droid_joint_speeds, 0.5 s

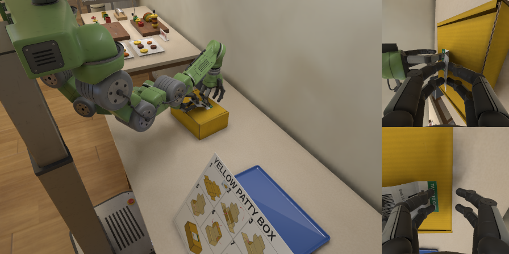R joints -18 30 47 28 50 -134 68, 610 -24 907, -1 0 -100, 100 0 -1, 42, tips 19 -29 147, 18 29 147, -18 29 146, -18 -30 146. L joints -46 -31 54 92 -15 -85 68, 503 -23 936, 85 -1 -53, -53 0 -85, 1, tips 18 9 146, 18 -8 147, -18 -9 146, -18 8 146. Torso joints 672. Base. Camera -75 -823 1618, 44 63 -65, 82 -57 0

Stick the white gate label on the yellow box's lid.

[0.00, -0.01, 0.01, 0.00, 0.00, 0.00, 0.00, 0.66, 0.000, 0.000, 0.000, 0.000, 0.000, 0.000, 0.000, 0.000, 0.000, 0.000, 0.002, 0.000, -0.03, -0.03, 0.02, 0.04, 0.00, -0.04, 0.02, 0.56, 0.002, 0.063, -0.002, 0.000, -0.038, 0.000, 0.000, -0.037, 0.001, 0.000, 0.062, -0.004, 0.000, 0.000, 0.000, 0.000]
